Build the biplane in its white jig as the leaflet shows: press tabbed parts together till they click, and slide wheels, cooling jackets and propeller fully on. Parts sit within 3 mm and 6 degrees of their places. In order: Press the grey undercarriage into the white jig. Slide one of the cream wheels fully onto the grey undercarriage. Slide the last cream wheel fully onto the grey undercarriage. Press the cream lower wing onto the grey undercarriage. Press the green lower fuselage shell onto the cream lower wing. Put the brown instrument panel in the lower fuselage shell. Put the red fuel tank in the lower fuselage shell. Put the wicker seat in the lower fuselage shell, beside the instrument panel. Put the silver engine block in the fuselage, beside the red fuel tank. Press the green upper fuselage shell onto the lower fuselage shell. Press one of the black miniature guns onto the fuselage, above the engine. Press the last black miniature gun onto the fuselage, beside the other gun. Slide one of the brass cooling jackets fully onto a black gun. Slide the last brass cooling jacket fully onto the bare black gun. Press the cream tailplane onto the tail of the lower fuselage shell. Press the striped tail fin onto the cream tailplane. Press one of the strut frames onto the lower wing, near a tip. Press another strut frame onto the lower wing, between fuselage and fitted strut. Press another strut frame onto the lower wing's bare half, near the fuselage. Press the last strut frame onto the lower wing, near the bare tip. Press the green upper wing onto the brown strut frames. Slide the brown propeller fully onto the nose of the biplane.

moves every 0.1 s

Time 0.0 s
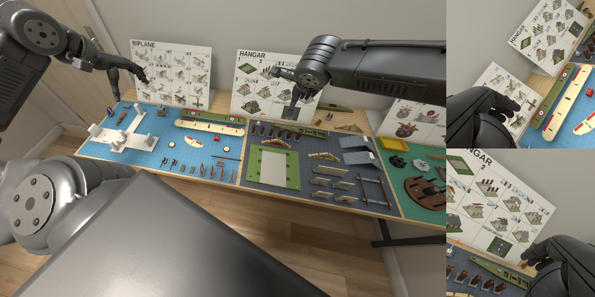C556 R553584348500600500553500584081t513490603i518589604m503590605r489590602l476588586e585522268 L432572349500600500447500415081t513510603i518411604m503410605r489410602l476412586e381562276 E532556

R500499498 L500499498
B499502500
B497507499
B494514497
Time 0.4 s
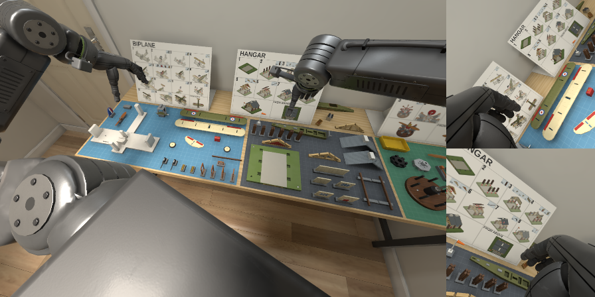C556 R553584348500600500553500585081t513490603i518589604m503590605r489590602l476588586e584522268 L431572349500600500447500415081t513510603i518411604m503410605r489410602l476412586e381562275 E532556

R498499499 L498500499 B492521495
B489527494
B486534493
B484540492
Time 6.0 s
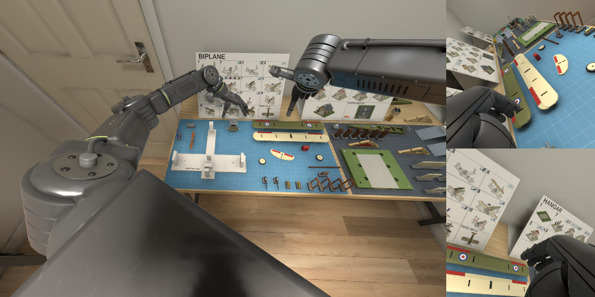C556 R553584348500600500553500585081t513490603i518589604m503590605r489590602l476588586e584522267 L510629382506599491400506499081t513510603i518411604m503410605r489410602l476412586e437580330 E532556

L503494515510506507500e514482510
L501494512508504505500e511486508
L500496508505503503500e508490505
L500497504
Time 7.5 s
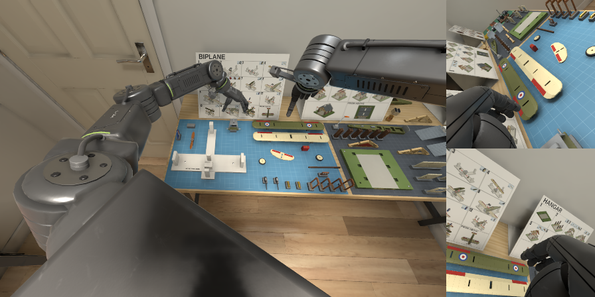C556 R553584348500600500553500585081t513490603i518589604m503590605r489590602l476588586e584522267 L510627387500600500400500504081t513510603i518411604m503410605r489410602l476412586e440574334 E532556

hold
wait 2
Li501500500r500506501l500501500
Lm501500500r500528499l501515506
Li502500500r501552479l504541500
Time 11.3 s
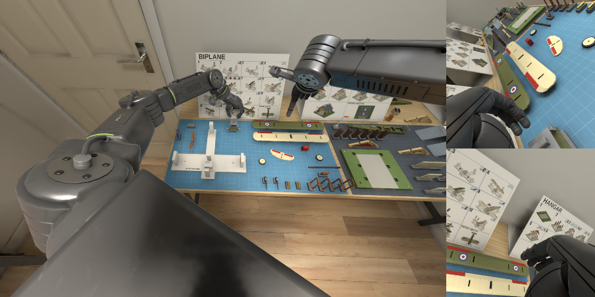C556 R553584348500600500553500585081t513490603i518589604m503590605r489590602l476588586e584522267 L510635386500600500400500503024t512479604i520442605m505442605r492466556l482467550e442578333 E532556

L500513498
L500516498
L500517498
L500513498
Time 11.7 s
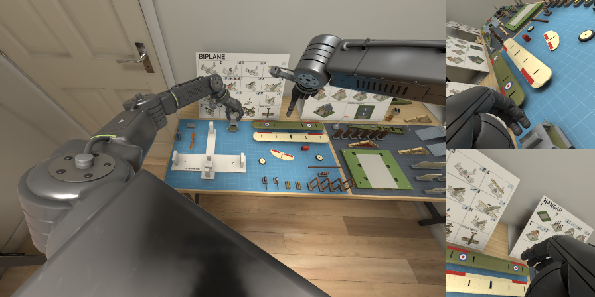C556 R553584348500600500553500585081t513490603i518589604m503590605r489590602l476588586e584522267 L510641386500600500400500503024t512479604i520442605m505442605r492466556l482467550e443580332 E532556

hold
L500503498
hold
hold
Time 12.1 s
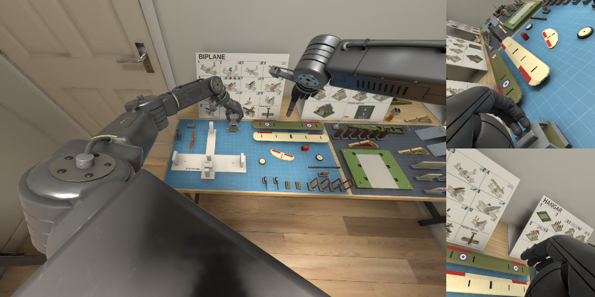C556 R553584348500600500553500585081t513490603i518589604m503590605r489590602l476588586e584522267 L510642386500600500400500503024t512479604i520442605m505442605r492466556l482467550e444581332 E532556

hold
Lt500499500i500502500m500502500
Lt500496500i500504500m500505500
Li500504500
Lt500496500i500505500m500505500
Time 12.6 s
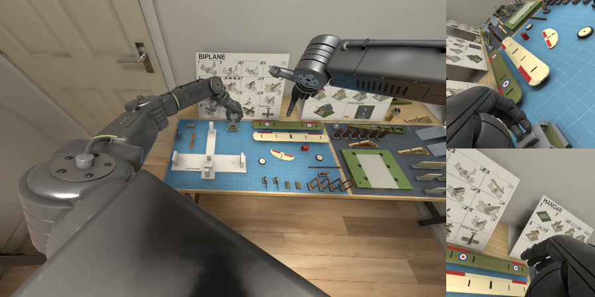C556 R553584348500600500553500585081t513490603i518589604m503590605r489590602l476588586e584522267 L510642386500600500400500503017t512476604i520446605m505447605r492466556l482467550e444581332 E532556

Lt500497500i500505500m500505500
Lt500497500i500499500m500505500
Lt500497500m500505500
Lt500501500m500505500
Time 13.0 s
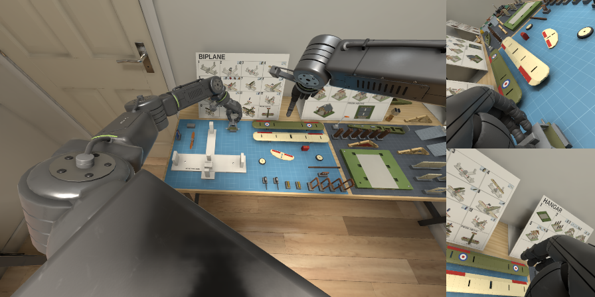C556 R553584348500600500553500585081t513490603i518589604m503590605r489590602l476588586e584522267 L510642386500600500400500503011t512473604i520446605m505453605r492466556l482467550e444581332 E532556

Lm500505500
Lt501500500m500503500
Lt501494499i499503499m500501499r500500499
Lt501489498i499505499m499502498r500500498l500500498
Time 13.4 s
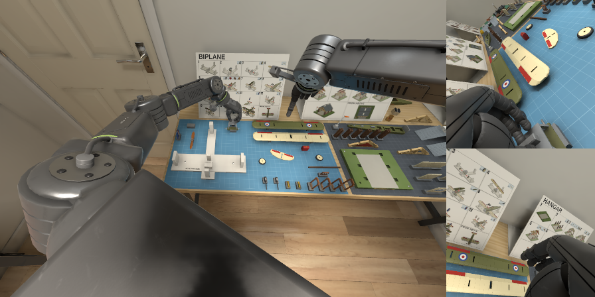C556 R553584348500600500553500585081t513490603i518589604m503590605r489590602l476588586e584522267 L510642386500600500400500503010t513473604i520447605m506455605r492466555l482467550e444581332 E532556

Lt501487496i499506498m499504497r500500497l501500498
Lt501490497
L501498499i500503499m500507496r500500498l501500498
L501495499i500501500m500508496r500500498
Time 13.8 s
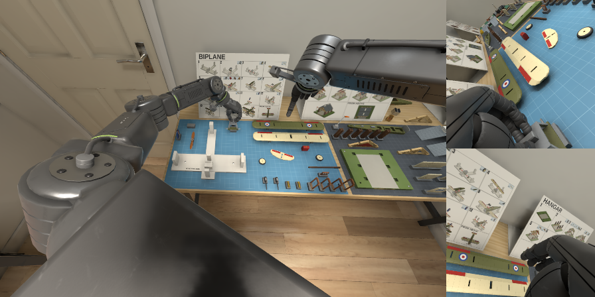C556 R553584348500600500553500585081t513490603i518589604m503590605r489590602l476588586e584522267 L510642386500600500400500503005t513470604i519452603m505454605r492466552l483467547e444581332 E532556

L501490499t500492498r500500498l500500498
L500482498r500500498l500500498
L500475498
L500474498t500491497i500502500r500500498l500500498
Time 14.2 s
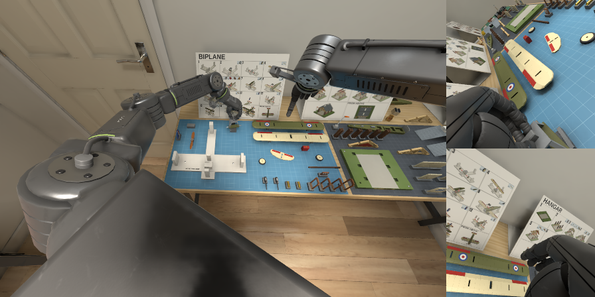C556 R553584348500600500553500585081t513490603i518589604m503590605r489590602l476588586e584522267 L510637386500600500400500503004t514470604i519451604m506455605r492466550l482467545e442579332 E532556

L500477498
L500485498
Lt498491497i499503499m499507497r500499499l500499499
hold
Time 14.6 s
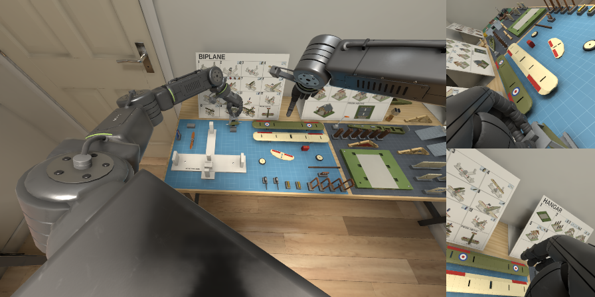C556 R553584348500600500553500585081t513490603i518589604m503590605r489590602l476588586e584522267 L510633386500600500400500503004t514470604i519452604m505455605r492466549l482467544e441577333 E532556

hold
L500498499i500503499r499499499l500499499
hold
R501498496 L499497497
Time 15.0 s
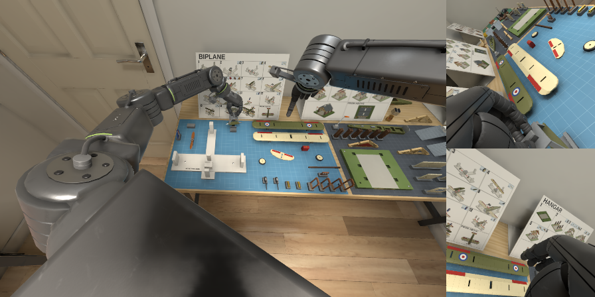C556 R553584348500600500553500585081t513490603i518589604m503590605r489590602l476588586e584522267 L510632386500600500400500503004t513470604i519452604m505455605r491465548l482465543e441577333 E532556

R504497491500499500500 L498493493
R509494483500498500500 L494486486t498491497r500499499
R517489471500496500500 L488476476500501499500e471489497
R524484458500494500500 L482468465499503499500e459483493
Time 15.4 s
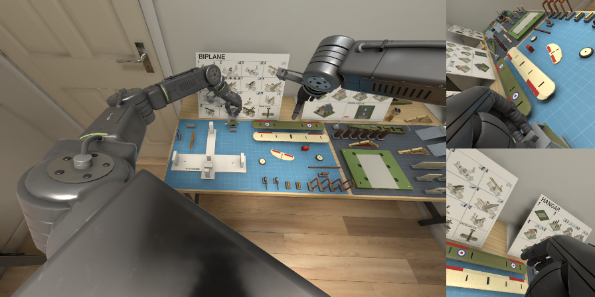C556 R556582342500600500551500586081t513490603i518589604m503590605r489590602l476588586e588520263 L508628382500600500400500503004t513470604i519452604m505455605r491464547l482465543e435576332 E532556

R531480446500492500500 L476465453499505499500
R536478438500491500500e545486440 L471470443498506500500
R538478434499490500500e545490432 L466480435497508500500
R539481431499488500500e543497425 L463490430497509500500
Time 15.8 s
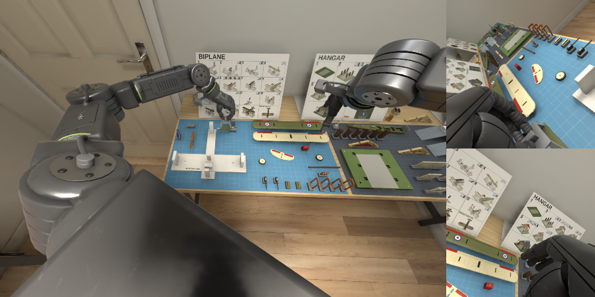C556 R568576324500600501542499591081t513490603i518589604m503590605r489590602l476588586e602515246 L499619365500600500401500510004t513470604i519452604m505455605r491464547l482465543e418569327 E532556

R540487430499485500500e541507419 L462496427496510499500
R540492430499482500500e537516413 L462500427496510499500
R541496429499479500500e531526408 L463504429496510499500
R541498429499478500500e523534405 L469514439497508500500
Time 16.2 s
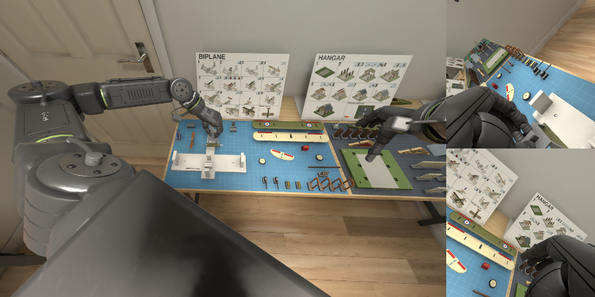C556 R579573305501600501526499596081t513490603i518589604m503590605r489590602l476588586e615519219 L488619345501600498402502519004t513470604i519452604m505455605r491464547l482465543e402560317 E532556

R541500429499478501500e514542405 L478530457497506500500
R541500429499477501500 L488541475
R541501430499477500500 L494541489
R540501430499477500500 L498532496t497491497i499503499m500506498
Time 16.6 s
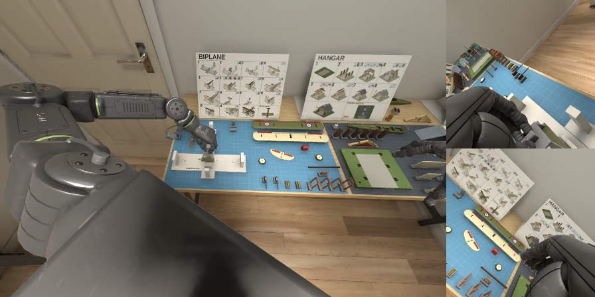C556 R594573280500600501499499600081t513490603i518589604m503590605r489590602l476588586e618534189 L483631335501600495403503524004t513470604i519452604m505455605r491464547l482465543e399559314 E532556

R540500429499477500500 L499518498
R540500429499477500500
R540503430499478500500
R538510432499480500500
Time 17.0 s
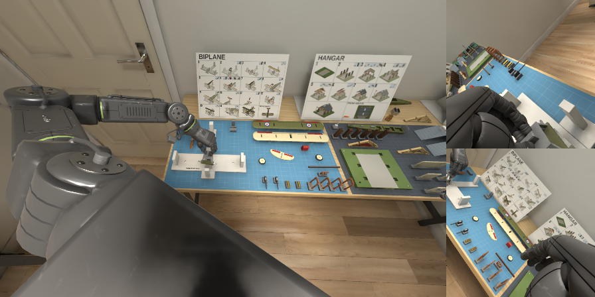C556 R607573258500600501475499597081t513490603i518589604m503590605r489590602l476588586e610551168 L483634334501600495403503524004t512470604i519453604m506454606r491464547l482465543e400561315 E532556

R537520435499483500500e471529464
R535531438499486500500e470518466
R533540441499488500500e470504467
R531543444499491500500e472493470
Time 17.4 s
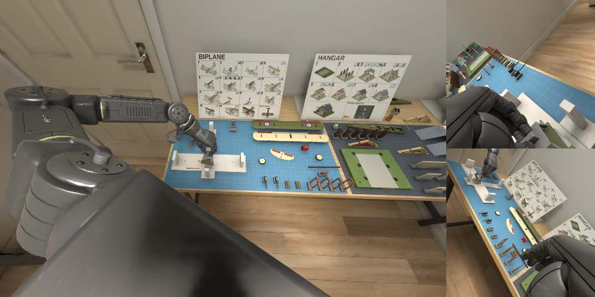C556 R617582241499600501461499592081t513490603i518589604m503590605r489590602l476588586e601559156 L483634334501600495403502524004t512470604i519453604m506454606r491464547l482465543e400561315 E532556

R528541450499493500500e478487477 Li500503499m499507496
R523534458499494499500e484484483
R516525470e491488491
R510516480499497499500e495491495
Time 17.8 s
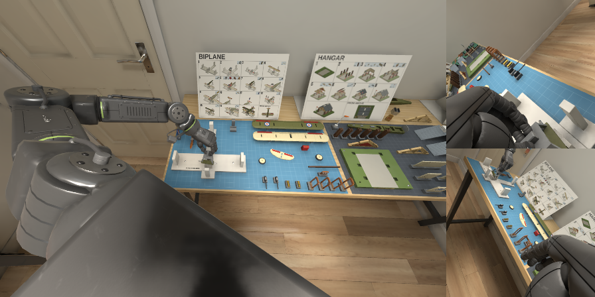C556 R625594227499600500454499589081t513490603i518589604m503590605r489590602l476588586e594555149 L483634335501600495403502524004t512470604i519453604m506455605r491464547l482465543e400561315 E532556

hold
L499500499
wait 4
R499499499 L499500500
hold
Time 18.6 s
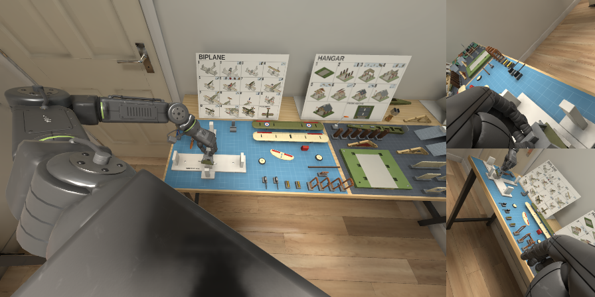C556 R626596225500600500453500588081t513490603i518589604m503590605r489590602l476588586e594554149 L483635335501600495403502524004t512470604i519453604m506455605r491464547l482465543e400561315 E532556

R498499499
L499500500
R499499499
hold
Lt499491497
hold
L499500499501497500500
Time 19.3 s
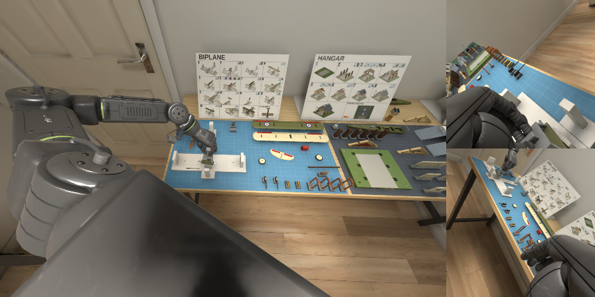C556 R626596225500600500453500588081t513490603i518589604m503590605r489590602l476588586e594554148 L482635335501600495403502524004t512470604i519453604m506455605r491464547l482465543e400561315 E532556

L499502499502494499500
L499503499503491499500
L499503499503490499500
hold
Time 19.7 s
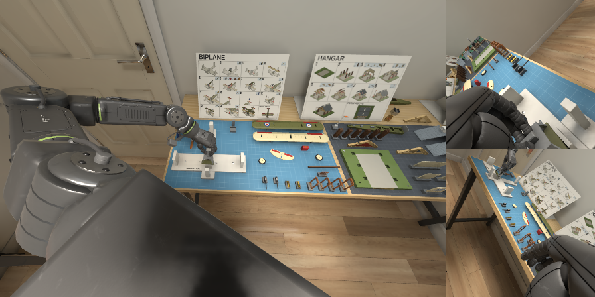C556 R626596225500600500453500588081t513490603i518589604m503590605r489590602l476588586e594554148 L482636335502600497401503516004t512470604i519453604m506455605r491464547l482465543e399560314 E532556

hold
hold
hold
hold
L500499499500499499500
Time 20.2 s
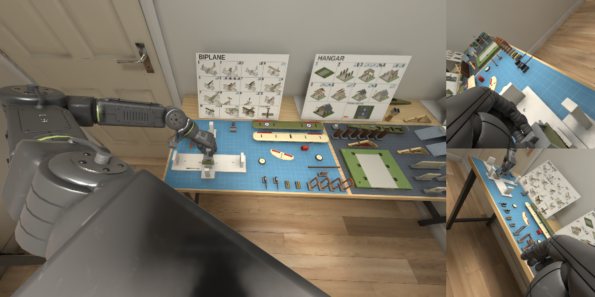C556 R626596225500600500453500588081t513490603i518589604m503590605r489590602l476588586e594554148 L482636335502600498401503513004t512470604i519453604m506455605r491464547l482465543e398560314 E532556

hold
L500500498
hold
L500501499
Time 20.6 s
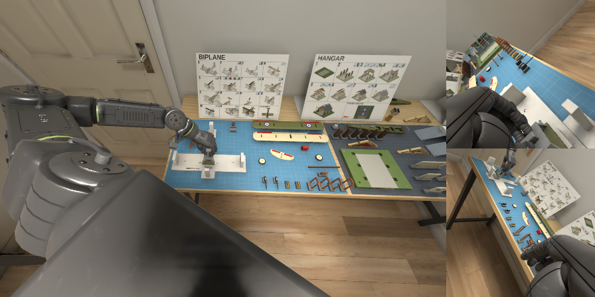C556 R626596225500600500453500588081t513490603i518589604m503590605r489590602l476588586e594554148 L483636335503600498401503512004t512470604i519453604m506455605r491464547l482465543e398560314 E532556

L500502499
L499503500
L499504499
hold
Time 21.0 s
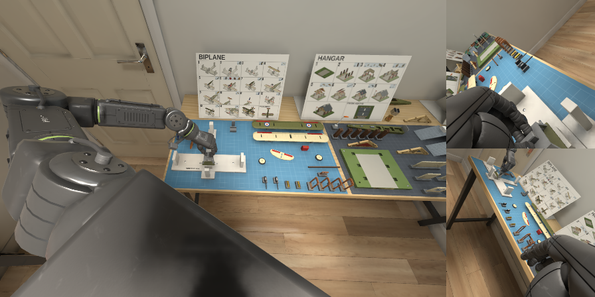C556 R626596225500600500453500588081t513490603i518589604m503590605r489590602l476588586e594554148 L483637335503600498401503512004t512470604i519453604m506455605r491464547l482465543e398560314 E532556

hold
Lt500491498
hold
hold
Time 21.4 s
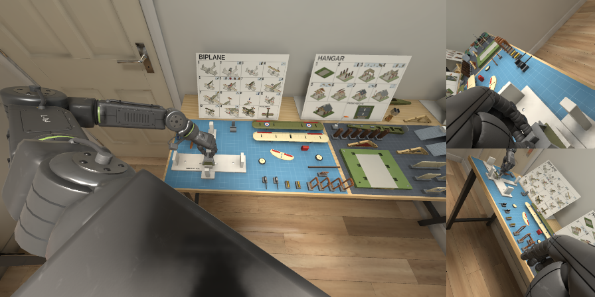C556 R626596225500600500453500588081t513490603i518589604m503590605r489590602l476588586e594554148 L483637335503600498401503512004t512471605i519453604m506455605r491464547l482465543e398561314 E532556

hold
Lt500485494i499506497m499510495
Lt501481492i499508496m499511494
Lt501480492i499509497m499513494
hold
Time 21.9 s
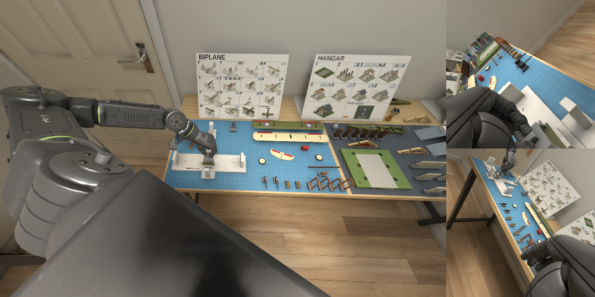C556 R626596225500600500453500588081t513490603i518589604m503590605r489590602l476588586e594554148 L483637335503600498401503512003t513470604i519454603m507455605r491464547l482465543e398561314 E532556

L499500500499497500500
L499500501499495500500
L498501501
L498502500
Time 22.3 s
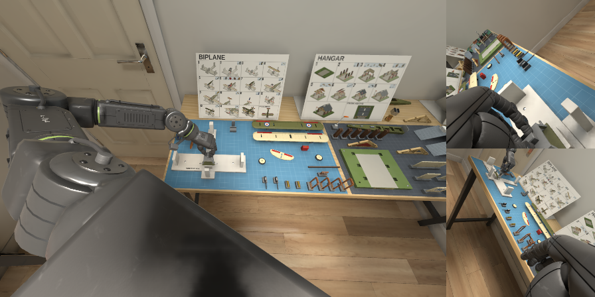C556 R626596225500600500453500588081t513490603i518589604m503590605r489590602l476588586e594554149 L483637335503600498401503509003t512471605i519455604m501456606r491464547l482465543e398560314 E532556

L498503500
L499505500t501479491m503513492
L498506500
L498507500
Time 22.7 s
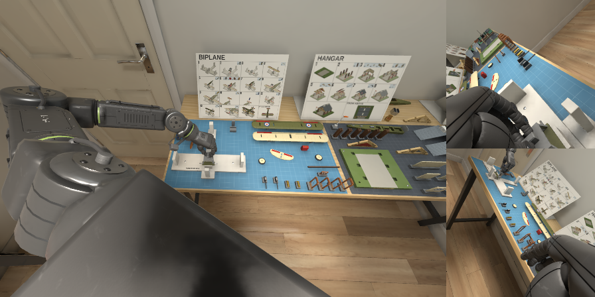C556 R626596225500600500453500588081t513490603i518589604m503590605r489590602l476588586e594554149 L483638335503600498400503508003t512470604i519455604m505456606r491464547l482465543e398561314 E532556

L498508500499500501500i498508496m500512494
L498509500m499510495
L499510500m500512494
L498511500t504477491i500505498m502511494
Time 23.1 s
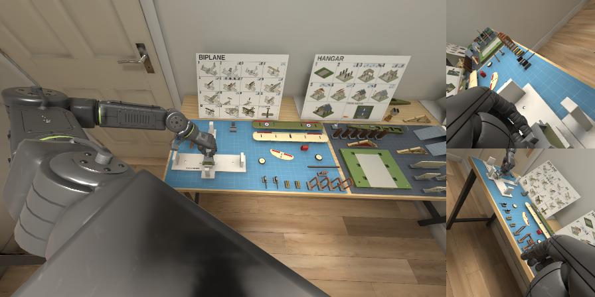C556 R626596225500600500453500588081t513490603i518589604m503590605r489590602l476588586e594554149 L483638335503600498400503508003t512470604i518455603m503456605r491464547l482465543e399561315 E532556

L498511500
hold
hold
L498508499
L498506499
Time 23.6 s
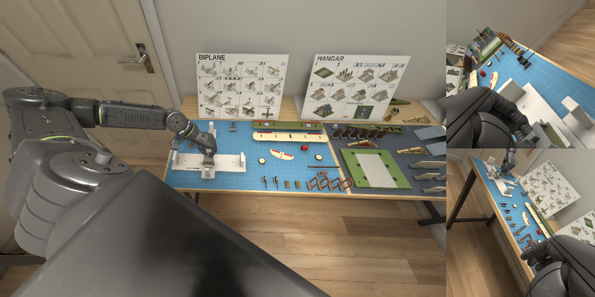C556 R626596225500600500453500588081t513490603i518589604m503590605r489590602l476588586e594554149 L483638336502600498400502508003t513470604i520454604m507456605r491464547l482465543e399561315 E532556

L498503499
L498501499
L498499499
L498497499
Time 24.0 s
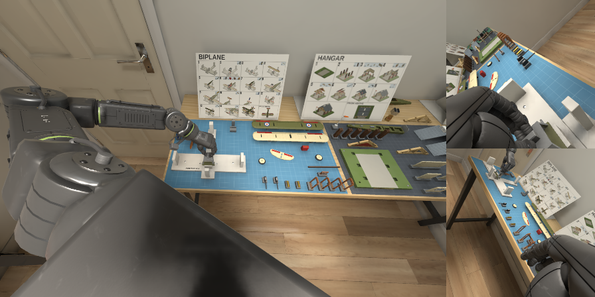C556 R626596225500600500453500588081t513490603i518589604m503590605r489590602l476588586e594554148 L482638335502600497400502508003t514469604i520454604m507455605r491464547l482465543e398561314 E532556

L499496499
hold
L499497498
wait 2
Lt501479491i498507497m496514492
Ri499500500m500494500r500499500
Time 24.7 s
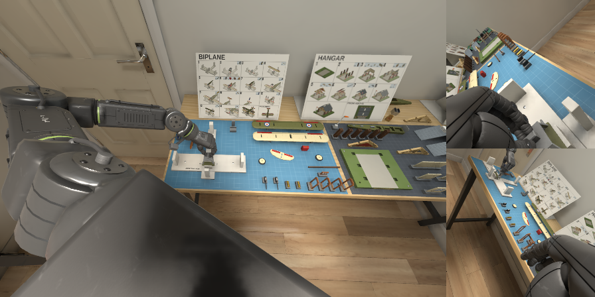C556 R626596225500600500453500588081t513490603i518589604m503590605r489590602l476588586e593554148 L482637335502600497400503508003t514469604i520453604m508454606r491464547l482465543e398560313 E532556

Ri498500500m500472495r500483501l501493503
Ri496500500m501453477r501456489l503469505
Ri496500500m502457464r502447464l506449488
Rm502477467r502465456l505455464
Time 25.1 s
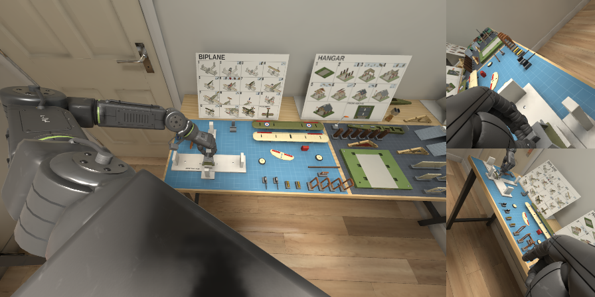C556 R626596225500600500453500588064t513490603i514589604m504543584r490545590l478554590e593554148 L482637335502600497400503508003t514469604i519453604m508455606r491464547l482465543e398560313 E532556

Rm501493482r501488469l505479461
Rm500498493l501497477
Rm500500495l500501493
R498499499t500502501i500497501r500501496l500500498 Lt501484494i499505498m496511494
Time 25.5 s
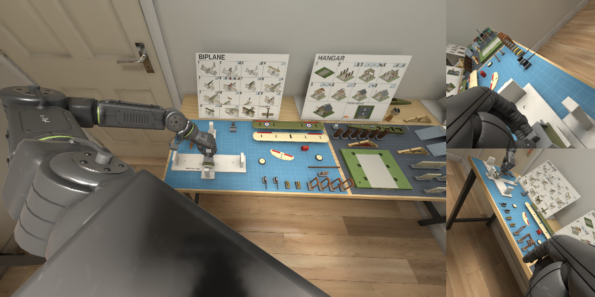C556 R626596225500600500453500588060t513489603i513588604m505536565r491533559l483533552e593554148 L482637335502600497400503508003t514469604i519453604m508455606r491464547l482465543e398560313 E532556

R495498503t500508501i500491501 L499498499t500494498i500502499m498504498
R491497509501500499500t500511501i500488501l500500499e502495501 L499499499t500501500i500499500m501500500
R483495520502499498500t500512501i500490500e504490502 Lt501501500i500499500m503499500
R474493532502499496500e506492504 L499498499t501502500i500498500m501499500
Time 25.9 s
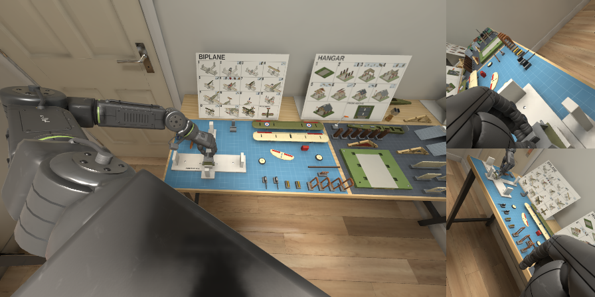C556 R624595228501600500453500588043t513500606i513574606m505537562r491534555l482533550e594552149 L482637335502600497400503508007t513471605i519452604m508453607r491464547l482465543e398560314 E532556

R464491544503498495500i500494499 L499493499t500502500i500498500m501498499
R457491552505498494500t500503498i500498499 L498485500t500505500i500494501m501494499r500501501l500500501
R453498556506497493500t500506499i500496500 L492473501t499505500i500493501m500490499l501502502
R451507557508497492500t500509500i500490499l500500499 L483462503i500495501m498493500r500501505l500501504
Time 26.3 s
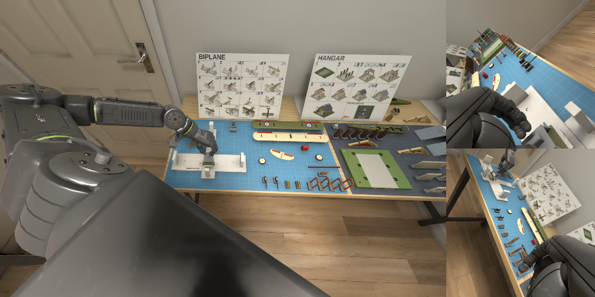C556 R612593243507600504451500587034t513507605i513570605m505537562r491534555l482533550e599550153 L482633335502600497400503508016t513475605i520446605m508447606r491465548l482466543e397558313 E532556

R451517557509496490500t499500500i500498500l501500500 L466455506501499500500i500499500m498497500r500501504l500501503
R451525556510496489500t500504500i500497500l501500500 L450452510m498500500
R451530555511495488500t500499500i500504501l500500501 L439452512501498501500r500500502l501500504
R451532555511495488500i500503500 L435452513e480453458
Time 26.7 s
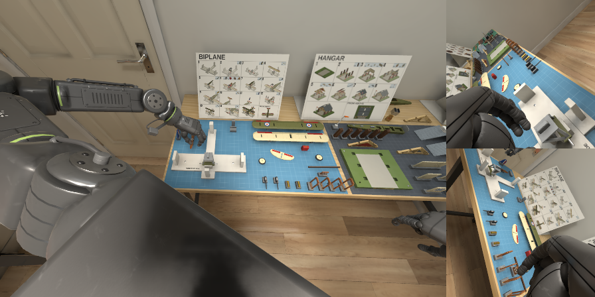C556 R598600262519597512448500585028t513511605i513566605m505537562r491534555l483533550e608549164 L469619338502600498400502507020t513477605i520445605m506444606r492466552l482467547e391543304 E532556

R451533555511495488500t500499500 L434452514501498501500r500500502
R451533556511495488500 L434452513r500500502l500500501
R450533556512494488500e525523585 L439456512500499501500
R451533556512495488500 L446461510500499501500r500500501
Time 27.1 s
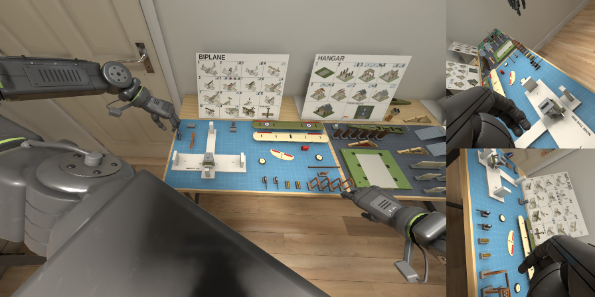C556 R586610278530593522444499583030t513510605i513569605m505537562r491534555l482533551e619554188 L450605342501600500400501505020t513477605i520445605m506444606r492466554l482467550e386532291 E532556

R451533556512495488500l500500499 L459471507500499501500r500500501
R452534556512495488500 L472480505
R452534556512495488500 L484489502
R452534556511495488500e474547578 L492494500
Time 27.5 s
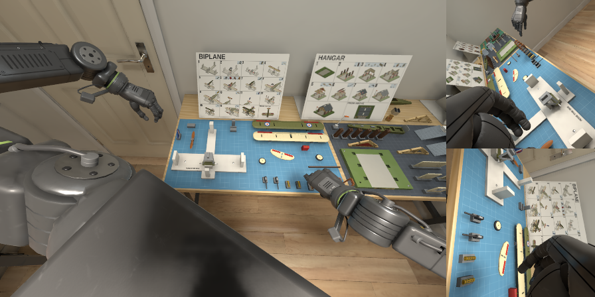C556 R571620296540585534439497579030t513510605i513569605m505537562r491534555l482533550e619566216 L438596344500600500400500504020t513477605i520445605m506444606r492466555l482467550e385529285 E532556

R453534556511496488500e467545573
R453535555511496487500e460542568
R453535555511496487500
R454534554510495487500
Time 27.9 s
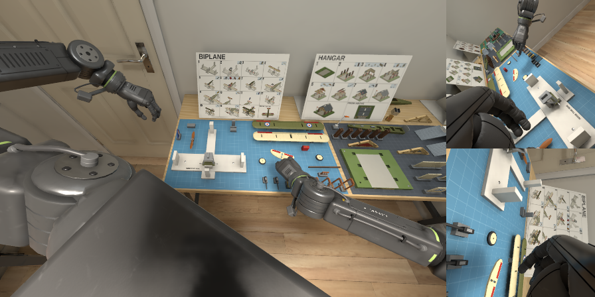C556 R554632317550573546434497575030t513510605i513569605m505537562r491534555l482533550e608580238 L437595344500600500400500504020t513477605i520445605m506444606r492466555l482467550e385528284 E532556

R458531549510496488500
R464527542509496490500
R473520531507497492500e464517527
R482514521
